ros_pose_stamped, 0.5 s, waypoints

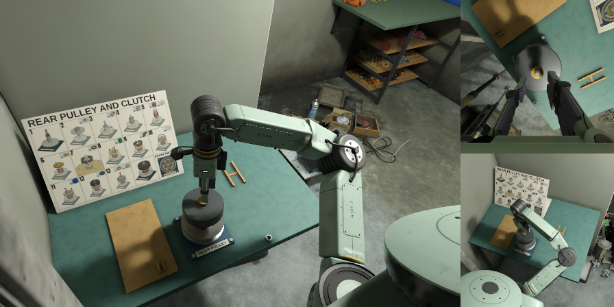R 622 118 1053, 0 0 -100, 85 -53 0, 37. Base. Camera 166 337 1699, 60 -37 -71, -46 -88 7
pose: {position: {x: 0.6217, y: 0.1181, z: 1.0528}, orientation: {x: -0.875, y: -0.483, z: 0.001, w: 0.000}}
gripper: {position: 0.0370}
base: {forward: 0.0000, left: 0.0000, turn_left: 0.000}

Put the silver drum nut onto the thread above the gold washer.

pose: {position: {x: 0.5776, y: 0.0537, z: 1.0306}, orientation: {x: -0.637, y: -0.771, z: -0.001, w: 0.001}}
gripper: {position: 0.0310}
base: {forward: 0.0000, left: 0.0002, turn_left: 0.000}
